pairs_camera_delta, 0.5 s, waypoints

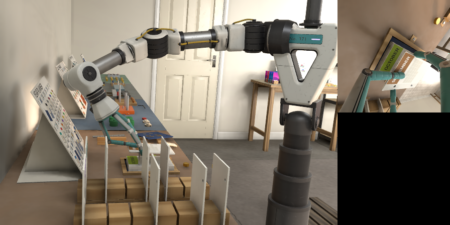R -122 129 1193, 48 83 28, 86 -51 6, 88, tips 0 23 184, 57 29 202, -56 31 202. Base. Camera 1222, 6 -98 -19

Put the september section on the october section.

position x=+0 y=+2 z=+2 grip=-15 thumb thumb_x=+0 thumb_y=+0 thumb_z=+0 index index_x=-9 index_y=-1 index_z=+0 middle middle_x=+9 middle_y=-2 middle_z=+0 | base forward=+0 left=+0 turn_left=+0.0
